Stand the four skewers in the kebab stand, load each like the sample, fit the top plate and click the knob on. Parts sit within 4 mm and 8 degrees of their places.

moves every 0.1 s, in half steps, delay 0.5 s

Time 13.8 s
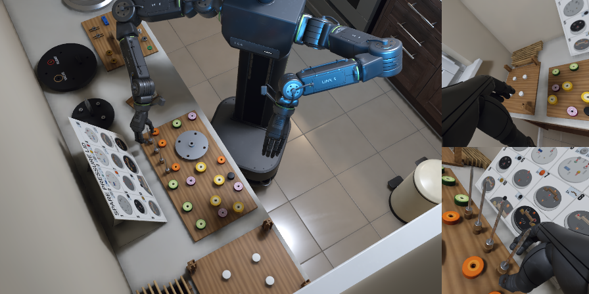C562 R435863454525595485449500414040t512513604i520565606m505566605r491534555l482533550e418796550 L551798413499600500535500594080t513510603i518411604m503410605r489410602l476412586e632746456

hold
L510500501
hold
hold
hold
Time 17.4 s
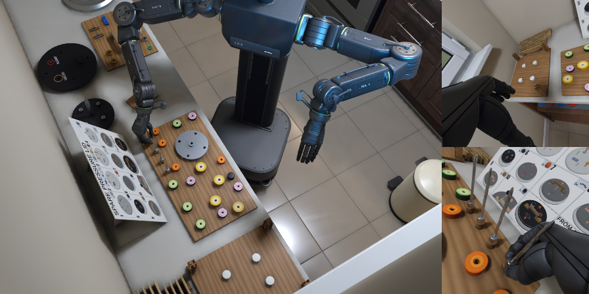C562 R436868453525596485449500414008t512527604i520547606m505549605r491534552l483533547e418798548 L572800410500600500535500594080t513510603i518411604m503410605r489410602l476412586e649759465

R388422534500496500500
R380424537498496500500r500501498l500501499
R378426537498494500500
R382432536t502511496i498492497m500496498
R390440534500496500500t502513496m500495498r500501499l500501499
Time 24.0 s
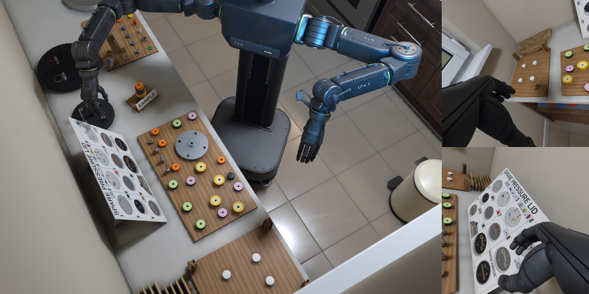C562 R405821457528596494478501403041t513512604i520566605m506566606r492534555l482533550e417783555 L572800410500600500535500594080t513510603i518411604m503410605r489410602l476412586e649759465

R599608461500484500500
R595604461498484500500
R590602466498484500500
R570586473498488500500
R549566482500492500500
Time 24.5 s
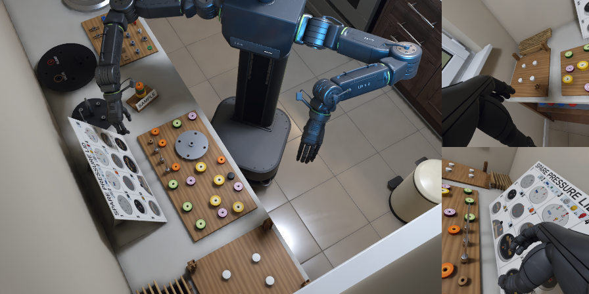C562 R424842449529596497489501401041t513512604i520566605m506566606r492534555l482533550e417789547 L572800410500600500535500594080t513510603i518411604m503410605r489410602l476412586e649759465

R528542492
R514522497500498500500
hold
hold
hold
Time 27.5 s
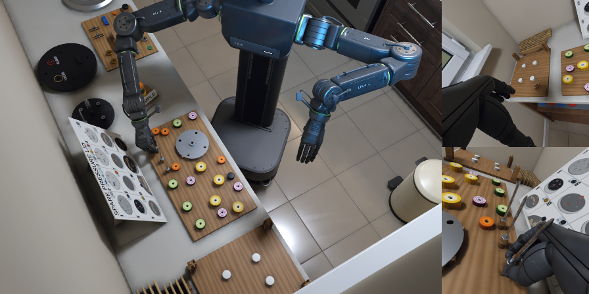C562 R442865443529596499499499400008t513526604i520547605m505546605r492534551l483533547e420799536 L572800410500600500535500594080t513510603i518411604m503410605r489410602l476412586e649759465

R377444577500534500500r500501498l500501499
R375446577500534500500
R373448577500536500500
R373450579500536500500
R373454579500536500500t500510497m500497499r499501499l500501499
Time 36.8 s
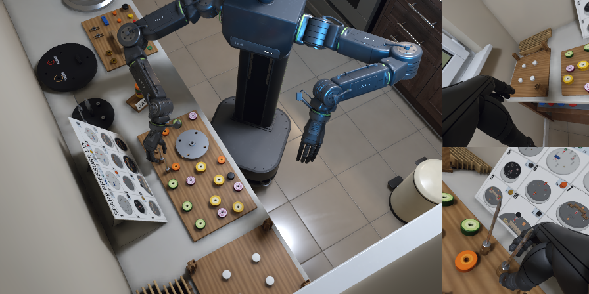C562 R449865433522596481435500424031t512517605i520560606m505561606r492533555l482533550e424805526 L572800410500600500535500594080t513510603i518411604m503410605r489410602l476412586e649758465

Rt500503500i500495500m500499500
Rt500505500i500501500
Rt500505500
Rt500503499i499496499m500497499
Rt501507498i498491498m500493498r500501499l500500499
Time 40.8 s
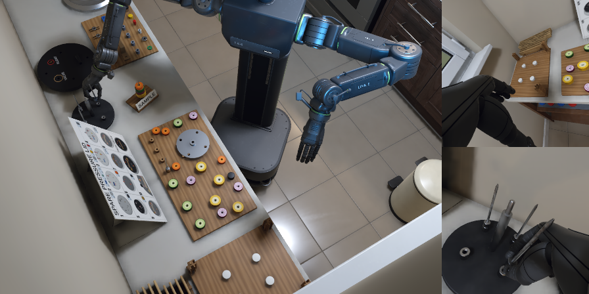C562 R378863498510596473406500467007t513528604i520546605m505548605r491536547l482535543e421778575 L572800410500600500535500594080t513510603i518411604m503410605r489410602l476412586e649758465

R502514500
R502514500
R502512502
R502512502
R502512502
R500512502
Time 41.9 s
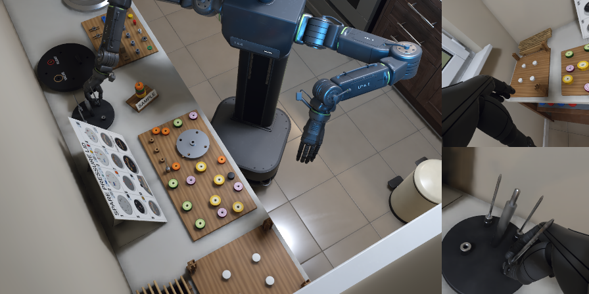C562 R378867498510596473406500467007t512528604i520547606m505548605r491536547l482535543e420781573 L572800410500600500535500594080t513510603i518411604m503410605r489410602l476412586e649758465

hold
R500498502
hold
hold
hold
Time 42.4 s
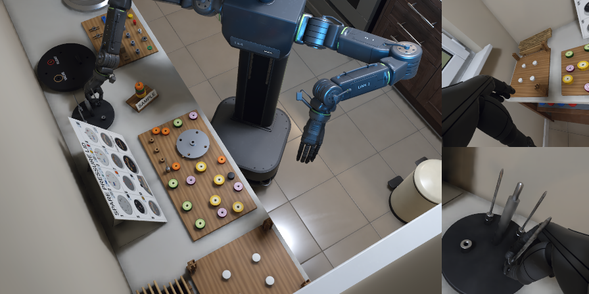C562 R378869498509596473406500467007t512528604i520547606m505548605r491536547l482535543e420781572 L572800410500600500535500594080t513510603i518411604m503410605r489410602l476412586e649758465

hold
hold
R500498504t500508497i499495498m500496499
R500494504t500501500i500499500m500499500
R500482504t500499500i500501500m500501500
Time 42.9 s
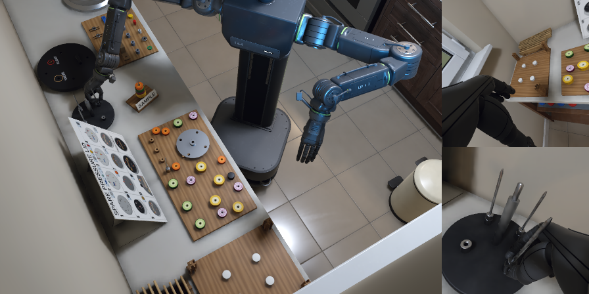C562 R378869498509596473406500467007t512528604i520547606m505548605r491536547l482535543e420781572 L572800410500600500535500594080t513510603i518411604m503410605r489410602l476412586e649758465

R502462502t500499500i500502500m500502500
R506426498500498500500t500499500i499502500m500502500
R512394493t500498500i500502500m500503500
R519378487500496500500t500493500i500509500m500507500r500499502l500500501
R527378478500494500500t500488500i500514500m500512500r500499503l500499503
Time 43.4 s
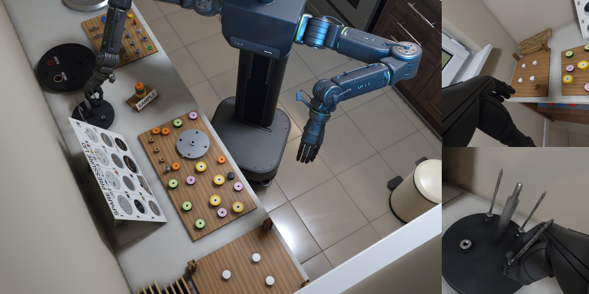C562 R378868498510596473406500467010t512526605i520548606m505549605r491536547l482535543e420781573 L572800410500600500535500594080t513510603i518411604m503410605r489410602l476412586e649758465

R538404465500490500500t500489500i500514500m500513500r500500504l501498504
R551436452500486500500r500500504l501499504
R571472431500480498500l500500503
R586496414498476498500l500500502
R599514401498472498500r500500502
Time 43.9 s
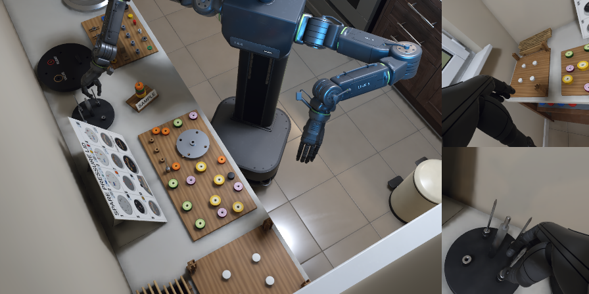C562 R380851496510596473406500466025t512520605i520557606m505557605r491535548l482534544e423774579 L572800410500600500535500594080t513510603i518411604m503410605r489410602l476412586e649758465

R605522396498472500500l500500501
R609526394498472500500l500500501
R609528394500472500500r500500501
R611528394500470500500l501500501
R609526394498470500500r500499501
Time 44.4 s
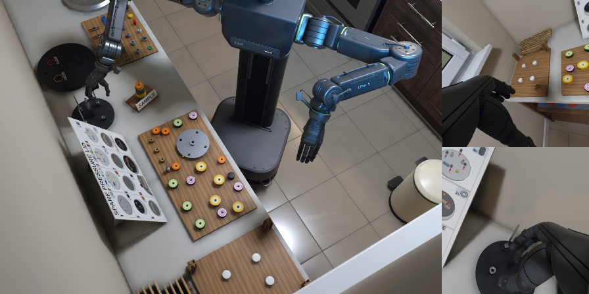C562 R393844483513596475411500454041t512512605i520565606m505566605r491535553l482533548e421776575 L572800410500600500535500594080t513510603i518411604m503410605r489410602l476412586e649758465

R609526394498470500500e495560404
R609528394498472500500
R609528392498472500500
R609528392498472500500
R611528392500470500500
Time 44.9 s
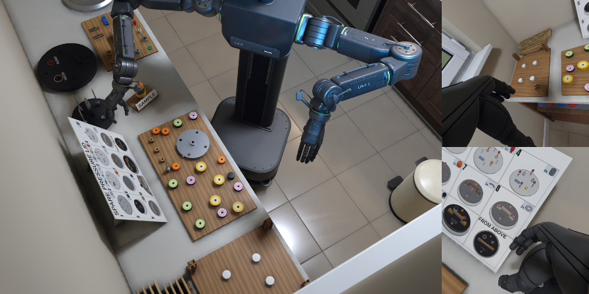C562 R413850463518596478422500438041t512512605i520565606m505566605r491535555l482533550e418788560 L572800410500600500535500594080t513510603i518411604m503410605r489410602l476412586e649758465

R609528394500472500500
R607528396498472500500
R601530403498474500500
R581530422498478500500
R558530446
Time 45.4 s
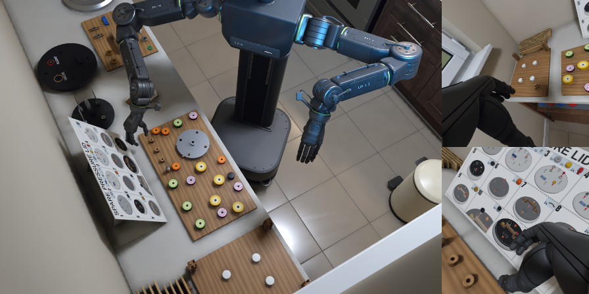C562 R434855442522596481435500424041t512512605i520565606m505566605r491534555l482533550e419800540 L572800410500600500535500594080t513510603i518411604m503410605r489410602l476412586e649758465

R534520470498492500500
Re511506481
R506504498
hold
hold
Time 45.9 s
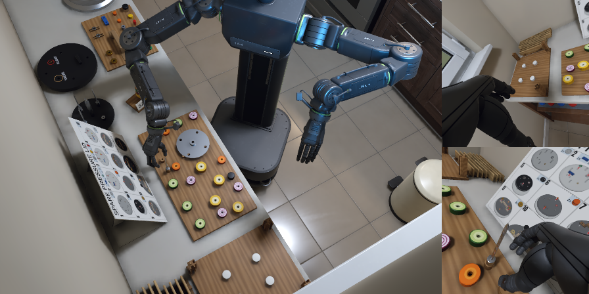C562 R452861425525596485448500415041t512512605i520565606m505566605r491534555l482533550e427808522 L572800410500600500535500594080t513510603i518411604m503410605r489410602l476412586e649759465

hold
R504512500t500503500i500495500m500497500
R508524497500500498500t500505500i500493500m500495500
R510532497t500506500i500493499m500495500
R508532499t500505500i500492499m500495500
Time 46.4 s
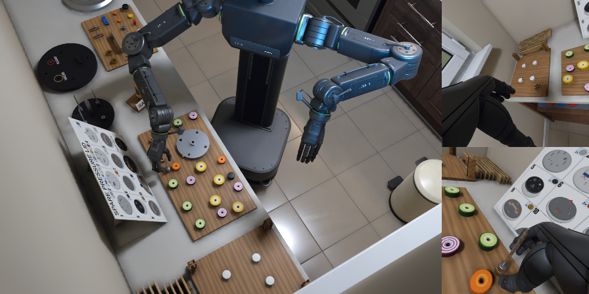C562 R454863423525596485449500414041t512512605i520565606m505566605r491534555l482533550e428809520 L572800410500600500535500594080t513510603i518411604m503410605r489410602l476412586e649759465

Rt500505500i500493500m500495500
R502512502t500505500i500495500m501495500
R500504502t500505500i500495500m501495500
Rt500505500i500494500m500495500
Rt500505500m500495500
Rt500506500i500494500m500495500
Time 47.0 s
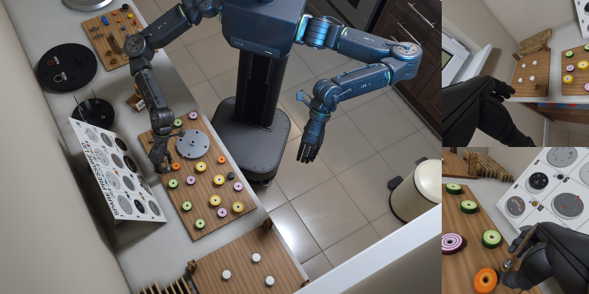C562 R455868422526595485449500414027t512518605i520556605m505560605r491534555l482533550e430812519 L572800410500600500535500594080t513510603i518411604m503410605r489410602l476412586e649758465

Rt500506500i499499500m500495500
Rt500501500i499500499m500494500
Rt501506498i499494498m500497499
Rt502512496i498490497m499496497r500500498l500500498
R500498502t502517494i498489497m499494496
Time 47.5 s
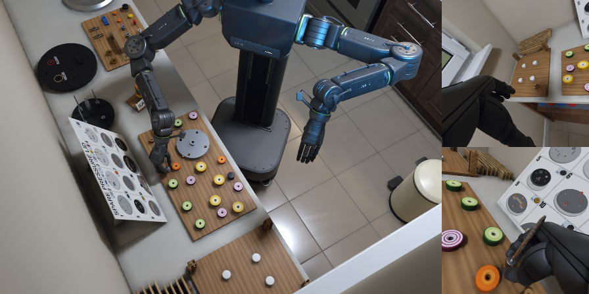C562 R455869422526595485449500414012t512526605i520549606m505552605r491534555l482533550e430812519 L572800410500600500535500594080t513510603i518411604m503410605r489410602l476412586e649758465

R500494502t502512496i498492497m500496497r500500498
R500480502m500496498r500500498l501500498
R498464504r500500498
R491448513500504500500r500500498l501500498
R480438525500510500500
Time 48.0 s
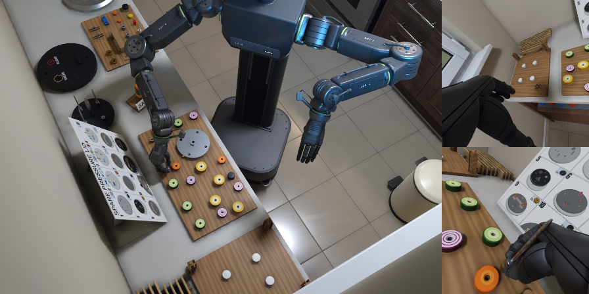C562 R455869422526595485449500414008t512528605i520547606m505549605r491534554l482533549e430812519 L572800410500600500535500594080t513510603i518411604m503410605r489410602l476412586e649759465

R458442553500522500500t502511497r500500498l500500498e469466542
R433450579500534500500
R417462600500544500500t502512496r500500498l500500498
R406470611502550500500t503514495i498491497m500495498r500501498l500501498
R402474615502552500500t503516495
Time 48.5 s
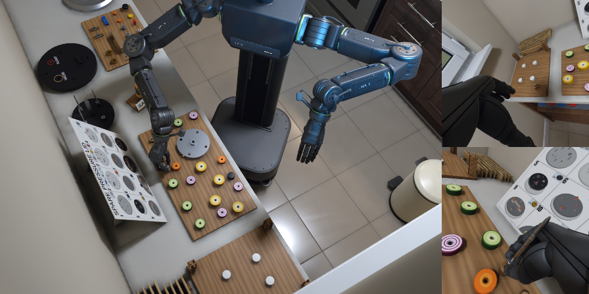C562 R454864423525595485448500414007t512528604i520547606m505549605r492534551l483533546e428809521 L572800410500600500535500594080t513510603i518411604m503410605r489410602l476412586e649759465

R402474617502552500500t503515495i498490496
R402476617502552500500r500501499l500501499
R400476619500552500500
R400476619502554500500
R400476619502554502500
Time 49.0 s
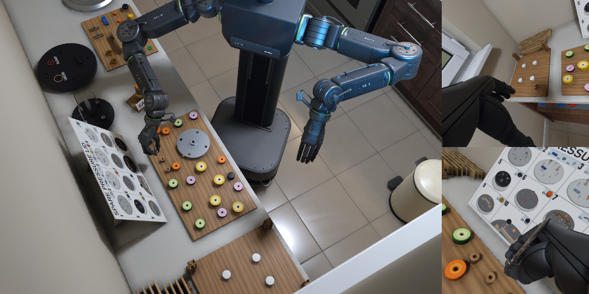C562 R441855438521595479429500429007t512529604i520548606m505549605r492534548l482534544e421803537 L572800410500600500535500594080t513510603i518411604m503410605r489410602l476412586e649759465

R402476617502554502500
R402476617502554500500
R402476617500552500500
R402476617500552500500
R402476617502552500500
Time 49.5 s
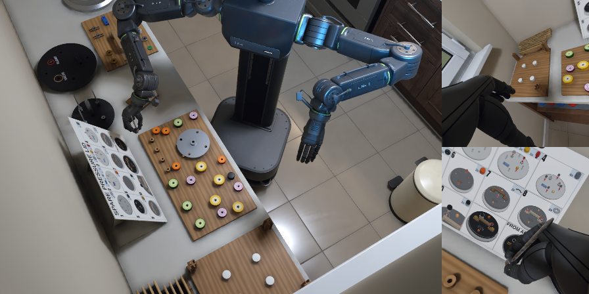C562 R422851460513595473410501457006t512529604i521547606m505549605r492535547l482535542e418793556 L572800410500600500535500594080t513510603i518411604m503410605r489410602l476412586e649758465

R402474617502554500500
R402474615502554500500e520452555
R402474615502554502500e519460547
R402474615502554502500e521464545
R402474615502554502500e519470537
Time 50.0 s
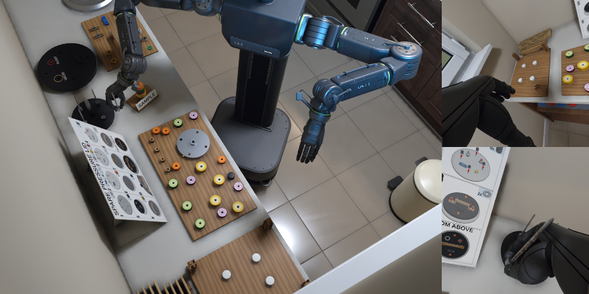C562 R402846482503596471400501491006t512529604i521547606m505549605r492535547l482535542e420780570 L572800410500600500535500594080t513510603i518411604m503410605r489410602l476412586e649758465

R402476615500554500500
R402474615500552500500
R406476613500552500500
R411476607502548502500
R426480589502542502500t504515495r499501500
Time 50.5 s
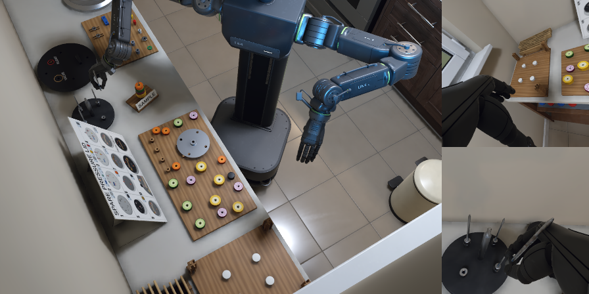C562 R383842503493596472403501526006t512529604i521547606m505549605r492535547l482535542e423772580 L572800410500600500535500594080t513510603i518411604m503410605r489410602l476412586e649759465

R445484566502530502500
R467490540500518500500
R485494521500510500500
hold
hold
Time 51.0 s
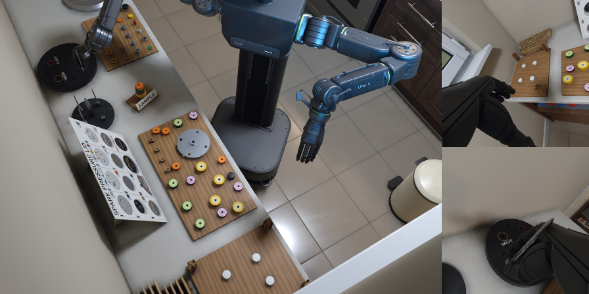C562 R364838525485596476418501557006t512529604i521547606m505549605r492535547l482535542e426768583 L572800410500600500535500594080t513510603i518411604m503410605r489410602l476412586e649758465

hold
B501501500
B505506500
B512515500
B522525501
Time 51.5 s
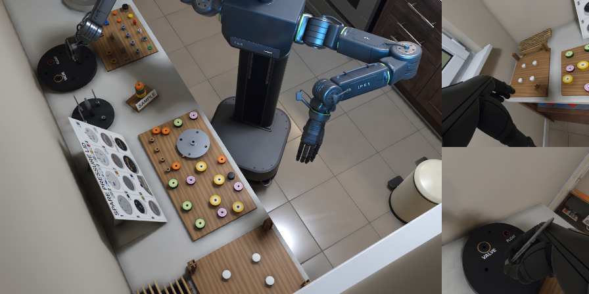C562 R358836531482596478424501565006t512529604i521547606m505549605r491536547l482535542e426768583 L572800410500600500535500594080t513510603i518411604m503410605r489410602l476412586e649758465

B530535501
R505494492 B537543501
B540547500
B542549501
B540547501
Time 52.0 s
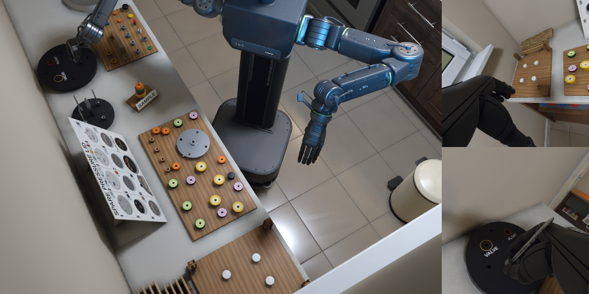C562 R361837526482596478424501565006t512529604i521547606m505549605r491536547l482535542e429768577 L575799405500600500535500594080t513510603i518411604m503410605r489410602l476412586e653759459

B537544501
Rt504515495i497490496 B532537500
B525529501
B516518501
B506508500
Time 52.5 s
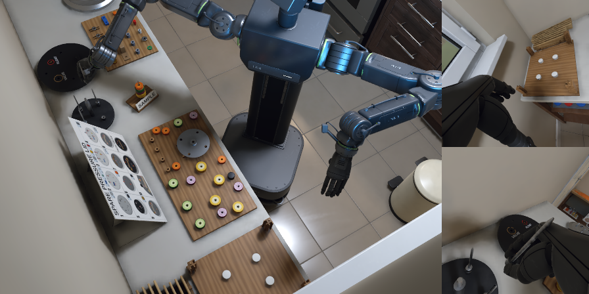C562 R377836496482596478424500565006t512529604i521547606m505549605r491536547l482535542e445768549 L592800376500600500534500594080t513510603i518411604m503410605r489410602l476412586e668758431

hold
hold
hold
hold
hold
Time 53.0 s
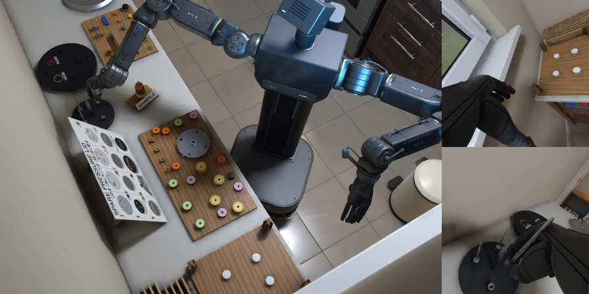C562 R387836481482596479424500565006t513529604i521547606m505549605r491536547l482535542e453768534 L601800360500600501534499594080t513510603i518411604m503410605r489410602l476412586e677759417

hold
hold
hold
hold
hold
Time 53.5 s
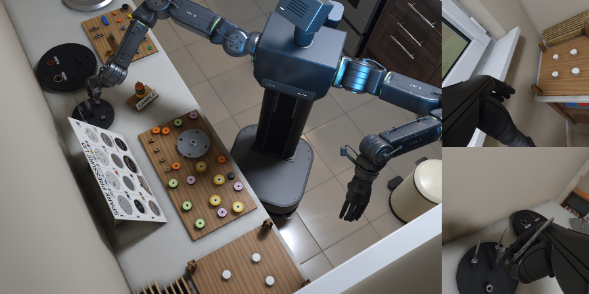C562 R386836482482596478424501565006t513529604i521547606m505549605r491536547l482535542e453768534 L600800361500600500534500594080t513510603i518411604m503410605r489410602l476412586e677758417

hold
R502510500
R504528502
R504560500
R504590500
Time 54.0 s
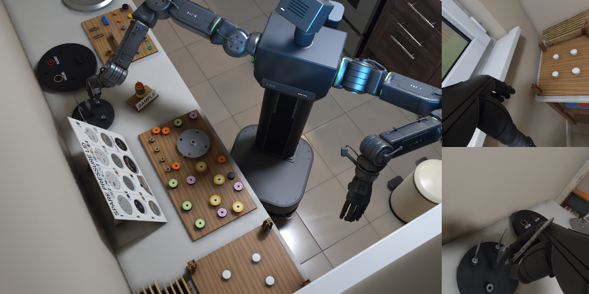C562 R386836482482596478424501565006t513529604i521547606m505549605r491536547l482535542e453768534 L600799362500600500534500594080t513510603i518411604m503410605r489410602l476412586e677758417

R504608498500500502500
R506614498
R506596500
R506574500
R504542502
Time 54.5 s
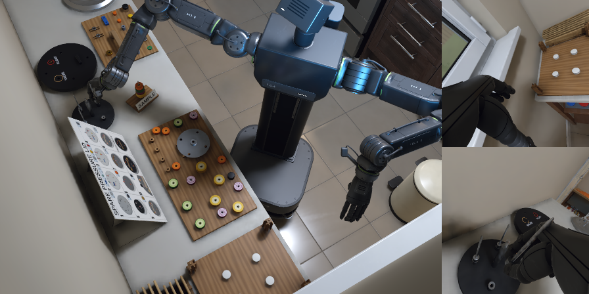C562 R386844482482596478424501565006t513529604i521547606m505549605r491536547l482535542e452770532 L600799362500600500534500594080t513510603i518411604m503410605r489410602l476412586e677758417

hold
hold
Rt503515495i496489496
hold
hold
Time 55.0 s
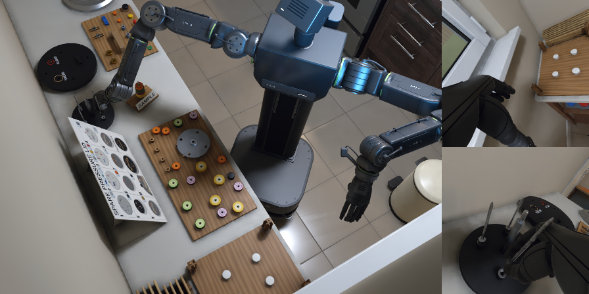C562 R386861481482596478424500565006t513529604i521547606m505549605r491536547l482535542e449777526 L600800362500600500534500594080t513510603i518411604m503410605r489410602l476412586e677758417

R502502500
R502506500
R504510502
R504512502
R502512502
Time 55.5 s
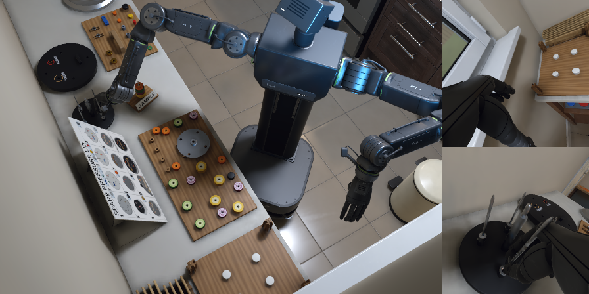C562 R386862481481596478424500565007t513529604i519548606m505549605r491536547l482535542e449777526 L600800362500600500534500594080t513510603i518411604m503410605r489410602l476412586e677758417

R502512502
R502512502
R502514502
R502514502
R502514502t502515495i498488495
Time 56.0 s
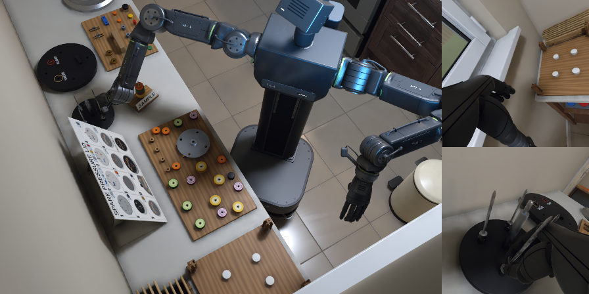C562 R387864481481596478424500565007t513529604i519548606m505549605r491536547l482535542e448778525 L600800362500600500534500594080t513510603i518411604m503410605r489410602l476412586e677758417

R502512502
R502512502
R502512502
hold
R504506500
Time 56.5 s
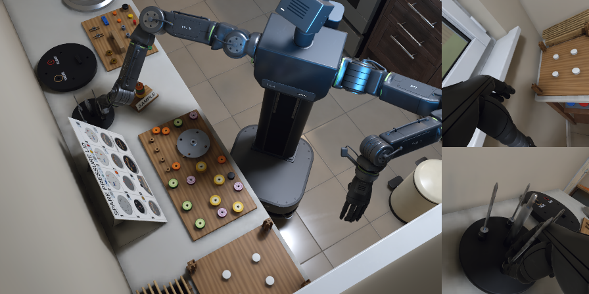C562 R387867481481596478424500565007t513529604i519548606m505549605r491536547l482535542e448780524 L600800362500600500534500594080t513510603i518411604m503410605r489410602l476412586e677758417

R502498502
hold
hold
hold
hold
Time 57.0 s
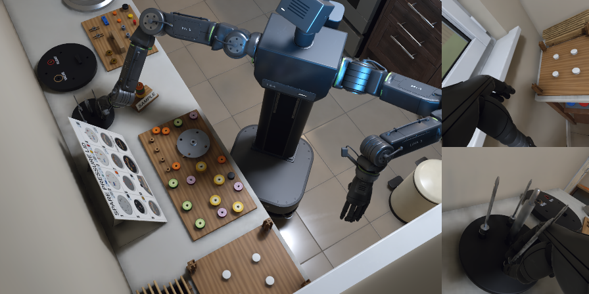C562 R387869481481596478424500565007t513528605i520547606m505548604r491536547l482535542e448781524 L601800362500600500534500594080t513510603i518411604m503410605r489410602l476412586e677758417

hold
R504498502t500508498i499494498m500498500
R504494502t500501500i500499500m500499500
R504480502t500499500i500501500m500501500
R502458502t500499500i499501500m500502500
R502422502t500498499i499502499m500502499
R502390500t500498500i499502500m500503500
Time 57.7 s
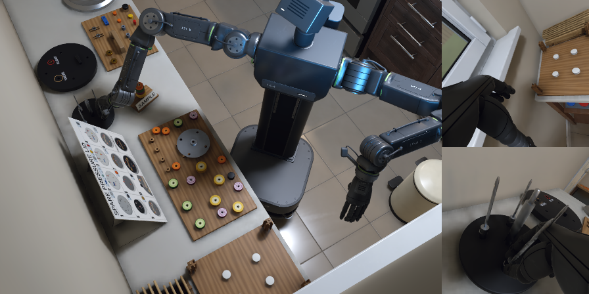C562 R387868481481596478424500565007t513528605i520547606m505549605r491536547l482535542e448780524 L600800361500600500534500594080t513510603i518411604m503410605r489410602l476412586e677758417

R508370495500498500500t500493499i500510499m500508500r500500501l500499501
R515368489500494500500t500488500i500514500m500513501r500500503l500498504
R532396478500484500500t500485500i500517499m500517500r500499503l500499503
R551430462500476500500t500484500i500517500m500517500r500498506l501499505
R576466442500464500500m500511500
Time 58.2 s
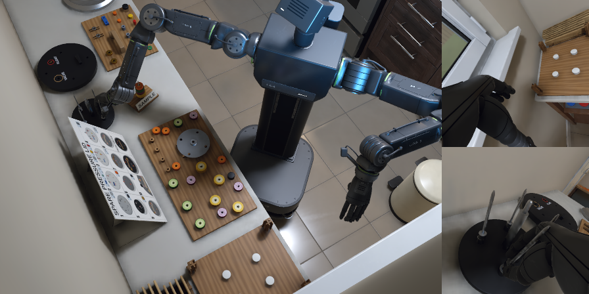C562 R387859481481596478424500565013t512525604i519550606m505551605r491536547l482535542e449776527 L600800362500600500534500594080t513510603i518411604m503410605r489410602l476412586e677758417

R595490427500456498500t500494500m500505500l501500503
R608506416500450498500r500500502
R614514412500448498500l500500501
R618518409500446500500l500500501
R618520407498446500500
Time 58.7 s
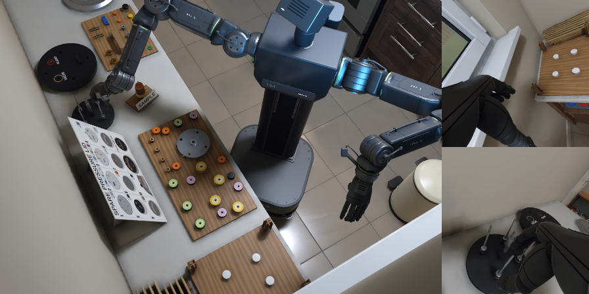C562 R393841476483596477418500557054t512506605i520573606m505573605r491534553l482533548e453768534 L600800362500600500534500594080t513510603i518411604m503410605r489410602l476412586e677758417

R618520407498446498500
R618520407498444498500
R618520409500444498500
R618520409500444500500
R618520407500446500500
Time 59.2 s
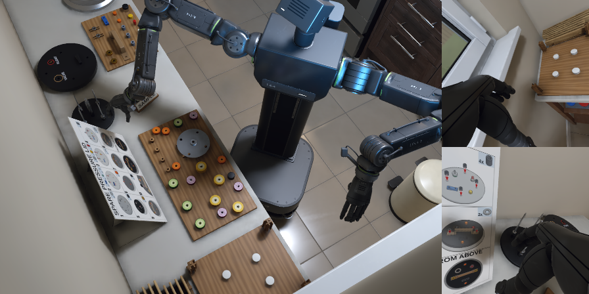C562 R414843459492596473404499526058t512504605i520574606m505574605r491534555l482533550e452769532 L600800361500600500534500594080t513510603i518411604m503410605r489410602l476412586e677758417

R618520407498446500500
R618520407498446498500
R618518407498446498500
R618518407498446498500
R618520407498446500500e494570418
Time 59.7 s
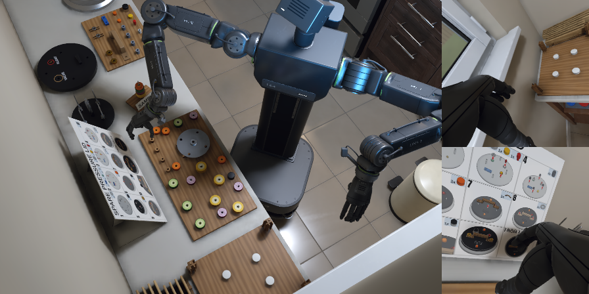C562 R437848441503596473400500490058t512504605i520574606m505574605r491534555l482533550e448776525 L600800361500600500534500594080t513510603i518411604m503410605r489410602l476412586e677758417

R618520407498446500500e500570414
R618520407500446500500e505568405
R618518407500446500500
R618518407500446500500
R618518407498444500500
